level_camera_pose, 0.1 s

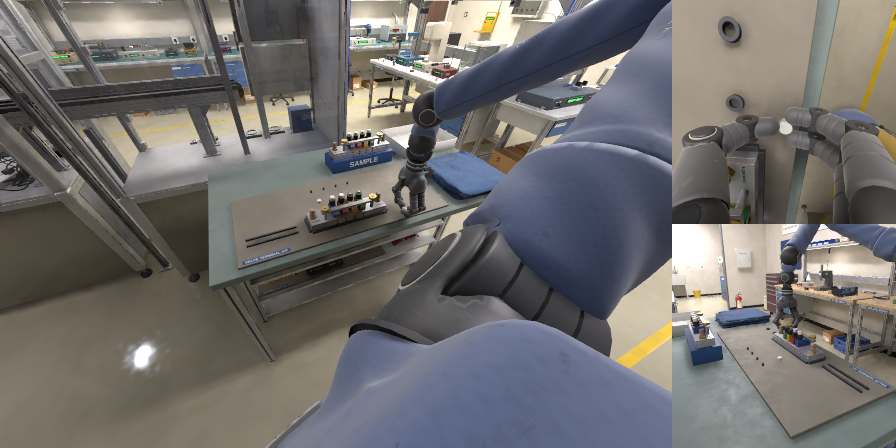R 252 558 649, 1 100 0, 40 0 -92, 6, tips 0 -17 159, 15 10 160, -15 13 160. Base. Head -48 44. Camera 586, 0 70 72, 100 0 0
R563640412501600500540500408006t500500500i500500500m500500500 B500500500 E500500

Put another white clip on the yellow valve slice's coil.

R559630412501600500540500408000t500503499i500498499m500498499
